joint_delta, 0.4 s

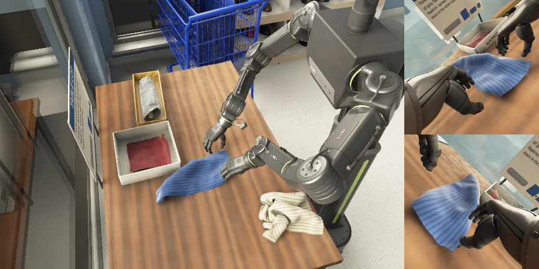R joints 29 34 -65 100 15 -52 53, 473 -65 847, 0 12 -99, 96 29 3, 41, tips 13 13 104, 18 67 105, 3 67 105, -11 67 102, -23 69 92. L joints 73 40 -121 114 10 -52 106, 441 92 883, 0 -14 -99, -98 18 -3, 42, tips 13 -12 104, 18 -67 105, 3 -67 105, -11 -67 102, -24 -68 92. Torso joints 841. Base. Camera 666 801 1906, -11 -67 -74, -98 19 -3

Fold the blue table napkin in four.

R501475488434496551475501t500500500i500500500m500500500r500500500 L500500500500500500500501t500500500i500500500r500500500l500500500 B500500500
